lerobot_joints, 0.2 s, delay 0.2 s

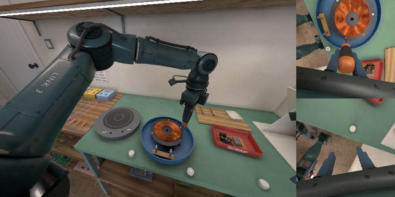R joints 94 72 -79 120 -81 103 10, 367 -310 175, -1 -1 -100, 64 -77 0, 54. L joints 122 6 -114 80 126 -80 131, 466 -10 211, 0 1 -100, 93 -36 0, 29. Torso joints 329. Base. Camera 113 32 481, 80 30 -51, 35 -94 0
{"right_j1.pos": 94.5, "right_j2.pos": 72.0, "right_j3.pos": -79.2, "right_j4.pos": 120.3, "right_j5.pos": -80.9, "right_j6.pos": 102.9, "right_j7.pos": 9.9, "right_grip.pos": 49, "left_j1.pos": 122.4, "left_j2.pos": 6.4, "left_j3.pos": -113.8, "left_j4.pos": 79.5, "left_j5.pos": 125.7, "left_j6.pos": -79.7, "left_j7.pos": 131.5, "left_grip.pos": 26, "t1.pos": 328.9, "forward.pos": 0.0, "left.pos": 0.0, "turn_left.pos": 0.0}

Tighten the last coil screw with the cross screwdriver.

{"right_j1.pos": 94.4, "right_j2.pos": 72.0, "right_j3.pos": -79.2, "right_j4.pos": 120.2, "right_j5.pos": -81.0, "right_j6.pos": 102.9, "right_j7.pos": 9.9, "right_grip.pos": 49, "left_j1.pos": 118.2, "left_j2.pos": 7.9, "left_j3.pos": -108.7, "left_j4.pos": 80.1, "left_j5.pos": 120.3, "left_j6.pos": -82.7, "left_j7.pos": 91.3, "left_grip.pos": 0, "t1.pos": 329.2, "forward.pos": 0.1, "left.pos": 0.0, "turn_left.pos": 0.0}
